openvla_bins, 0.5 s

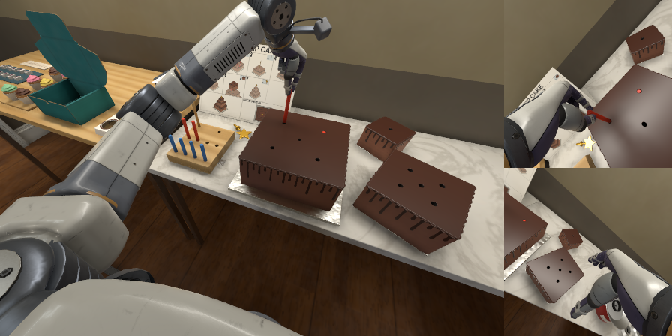R 435 -43 253, 0 67 74, 36 -69 62, 96, tips 15 -12 123, 21 106 124, 4 106 125, -13 107 122, -28 104 102. L 111 -228 557, 0 67 74, -60 60 -54, 0, tips 15 -36 125, 16 -58 126, 6 -44 65, -10 -42 57, -22 -41 52. Base. Camera 507, 0 -67 -74

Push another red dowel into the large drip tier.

128 128 128 128 128 128 255 128 128 128 128 128 128 128 128 128 128 128 128 128 128 128 128 131 132 128 128 128 0 128 128 128 128 128 128 128 128 128 128 128 128 128 128 128 128 128 128
